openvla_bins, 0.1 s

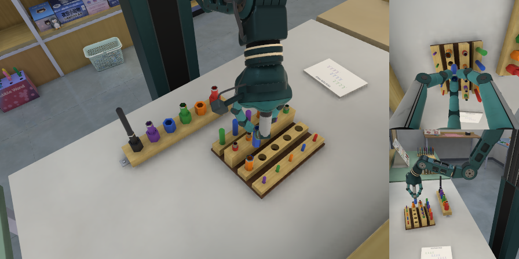R 130 -2 524, 12 64 76, -3 -76 64, 11, tips 0 -13 152, 12 7 152, -13 7 152. Camera 546, -11 -63 -77

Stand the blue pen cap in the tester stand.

118 124 128 130 136 137 0 128 128 128 128 128 128 128 128 128
